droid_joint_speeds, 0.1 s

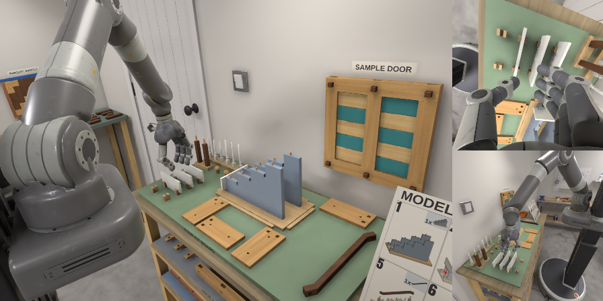R joints -57 47 -3 94 -11 40 23, 420 490 145, 8 3 -100, 92 39 9, 31, tips 0 -28 175, 30 26 178, 0 26 178, -30 26 178. Torso joints 881. Base. Camera 93 -557 647, 43 81 -41, 86 -50 -11

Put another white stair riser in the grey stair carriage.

[-0.35, 0.17, -0.19, -0.12, 0.10, 0.03, 0.70, 0.79, 0.000, 0.000, 0.000, 0.000, 0.000, 0.000, 0.000, 0.000, 0.000, 0.000, 0.000, 0.000, 0.002, 0.000, 0.000, 0.00]
